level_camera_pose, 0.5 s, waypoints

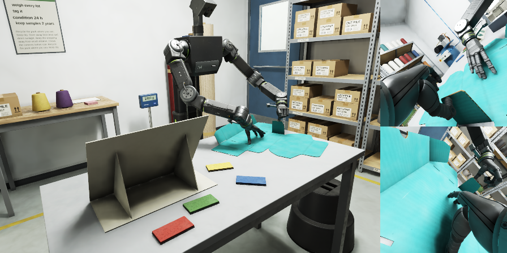R 311 481 1264, 5 100 2, 74 -5 67, 81, tips -19 -18 90, 20 108 93, -9 112 98, -18 113 90, -33 105 70. L 488 401 1329, -16 85 -51, 24 53 81, 25, tips 16 -14 90, 13 -67 91, 5 -36 62, -8 -34 56, -18 -33 50. Base. Camera 1281, -2 29 96, 100 5 0
R578620566505600502574495567081t500500500i500500500m500500500r500500500l500500500 L622600582484585449524553581025t500500500i500500500m500500500r500500500l500500500 B500500500

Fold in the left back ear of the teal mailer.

R577622566501600501574499567081t507497502m498492504r505497502 L614608571492597476527525593029t498504501
